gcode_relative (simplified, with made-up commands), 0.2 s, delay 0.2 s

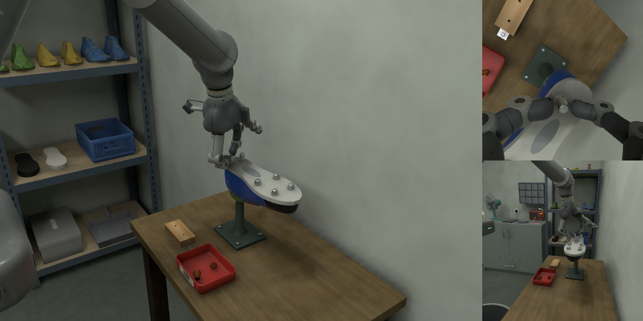R 651 113 232, 22 12 -97, 84 48 25, 19, tips 0 -22 157, 30 123 159, 0 19 160, -30 123 159. Camera 128 -649 644, 54 73 -41, 81 -59 0

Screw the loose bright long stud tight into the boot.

G91 G1 X-0.1 Y0.5 Z0.5 A0.4 B-0.1 C18.7 S18.8
